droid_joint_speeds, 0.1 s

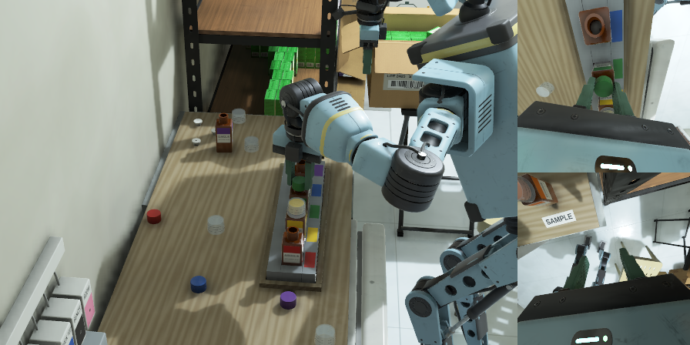R joints 139 15 -91 106 -69 89 -119, 398 -4 179, -1 0 -100, 50 -86 0, 56. L joints 111 111 -71 129 100 -98 -61, 274 499 127, 0 0 -100, -99 -17 0, 31. Torso joints 386. Base. Camera -514 1706 1102, 50 -67 -55, -80 -59 -1

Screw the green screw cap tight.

[0.01, 0.00, 0.00, 0.00, 0.00, 0.01, 0.00, 0.49, 0.11, -0.02, -0.08, -0.02, -0.02, -0.05, -2.18, 0.77, -0.003, 0.000, 0.000, 0.00]
